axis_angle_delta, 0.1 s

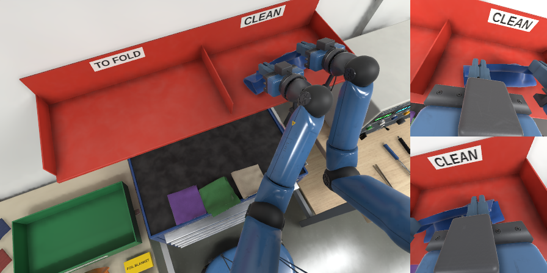R 684 -319 414, 90 2 -44, 2 -100 0, 5. L 652 -168 418, 90 1 -43, 1 -100 0, 5. Base. Camera 244 177 991, 42 -15 -90, -38 -93 -2

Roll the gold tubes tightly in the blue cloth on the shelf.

right position: -0.1 -0.1 -0.1; rotation: -0.33 -0.61 -0.72 0.7; gripper: 0.4
left position: -0.1 0.1 0.0; rotation: 0.69 0.06 0.72 0.3; gripper: 0.5
base: 0.0 0.0 0.0
